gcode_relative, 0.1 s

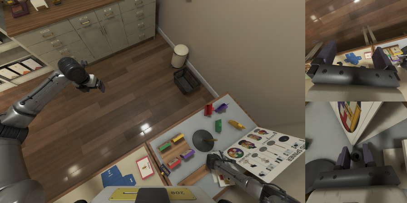R 115 -535 40, 13 -76 -64, -99 -17 0, 34. L 494 325 443, 0 0 -100, 0 -100 0, 94. Base. Camera 215 0 984, 35 0 -94, 0 -100 0

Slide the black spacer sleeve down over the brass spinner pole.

T1 G91 G1 X0.0 Y0.0 Z0.0 A0.0 B0.0 C0.0 S0.3
